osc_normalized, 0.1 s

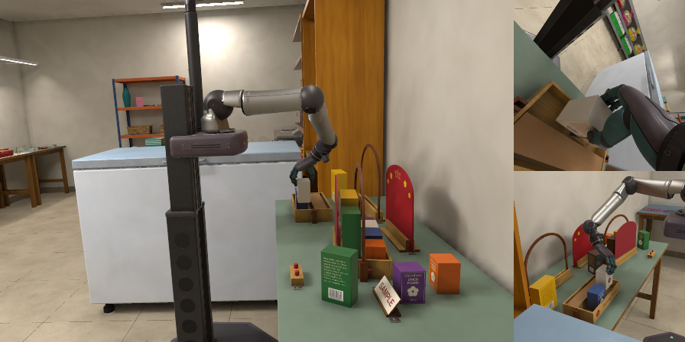R 384 280 159, -2 34 -94, -100 -5 0, 54, tips 15 12 124, 21 80 125, 4 80 125, -13 80 122, -27 76 109. Base. Camera 330 -1430 523, -9 98 -17, 100 8 -5

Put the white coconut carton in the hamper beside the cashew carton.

[0.000, 0.000, 0.000, 0.000, 0.000, 0.000, 0.20, 0.000, 0.000, 0.000, 0.000, 0.000, 0.000, 0.000, 0.000, 0.000, 0.000, 0.000, 0.000, 0.000, 0.000, 0.000, 0.000, 0.000, 0.000]
